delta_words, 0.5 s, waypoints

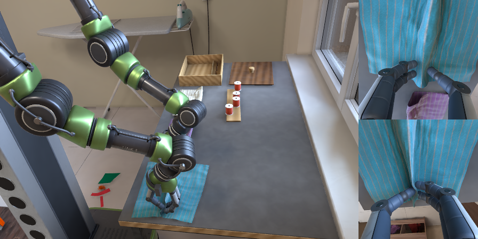R -117 716 596, 0 100 0, 98 0 -19, 0, tips 0 -14 141, 12 2 143, -12 2 142. L -80 712 776, 1 100 0, -98 1 19, 20, tips 0 27 145, 12 -10 147, -12 -10 146. Base. Camera 729, -6 55 83, 99 11 0

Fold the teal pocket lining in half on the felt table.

R away 1t500511497i500490497m500490497 L left 3 down 4 away 2 tipaway 0 close 20t500476493i500518493m500520493 B500500500
